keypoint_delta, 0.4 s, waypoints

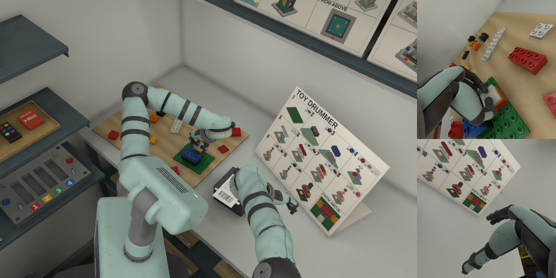R 195 955 620, 0 100 0, 98 0 22, 81, tips 13 -10 103, 18 89 104, 3 90 105. L -25 1099 991, 0 100 0, 81 0 -59, 3, tips 14 -27 88, 15 -50 89, 6 -36 56. Base. Camera 1140, 1 73 69, 100 -1 0

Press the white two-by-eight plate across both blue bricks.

R500499500 L490483520514500492486501508t499513503i498486502m499500505 B500500500
